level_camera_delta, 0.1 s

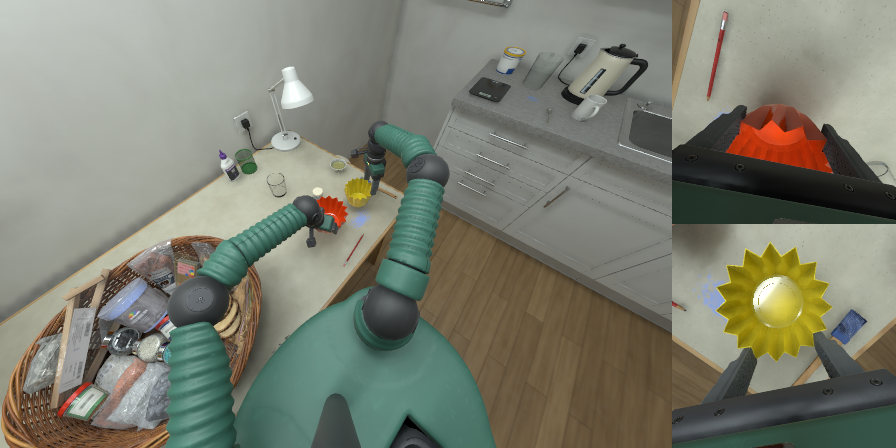R 147 731 664, 0 100 0, -25 0 97, 74. L -53 723 443, 10 93 35, -96 0 28, 95. Base. Camera 844, 0 84 54, 100 0 0

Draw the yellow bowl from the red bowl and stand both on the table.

R500502500501501500495 L501500500501499499495 B500500500
